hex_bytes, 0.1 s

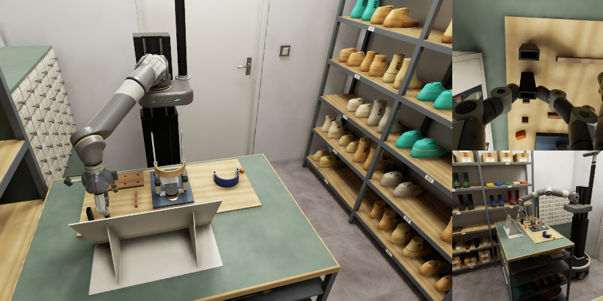R -416 769 773, 0 100 0, -26 0 97, 20, tips 0 -23 176, 30 106 171, 0 21 178, -30 98 176. Base. Camera 858, 2 55 84, 100 -4 0

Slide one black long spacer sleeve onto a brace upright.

800800800800800800F6C800800800800800800800800800800800800800800800
